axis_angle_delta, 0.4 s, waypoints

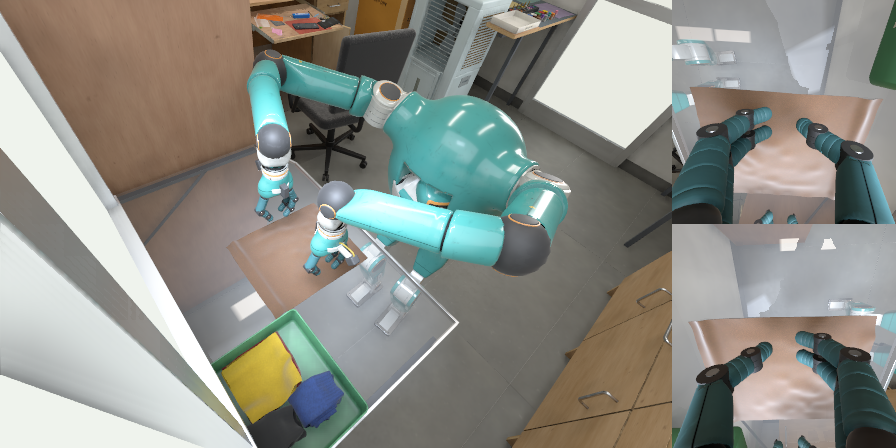R 483 -223 906, 0 0 -100, -100 7 0, 25, tips 0 -21 145, 12 20 146, -12 21 146. L 496 -21 907, 0 0 -100, 100 -8 0, 26, tips 0 22 145, 12 -21 147, -12 -21 146. Base. Camera 814 228 1574, -50 -38 -78, -71 69 12

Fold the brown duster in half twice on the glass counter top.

right position: 0.3 -0.2 -4.9; rotation: -0.04 0.85 -0.52 1.6; gripper: 2.5; thumb: 0.0 0.0 0.0; index: 0.0 0.0 0.0; middle: 0.0 0.0 0.0
left position: 0.5 0.1 -5.0; rotation: 0.06 0.85 -0.52 1.7; gripper: 2.7; thumb: 0.0 0.0 0.0; index: 0.0 0.0 0.0; middle: 0.0 -0.1 0.0
base: 0.0 0.0 0.0
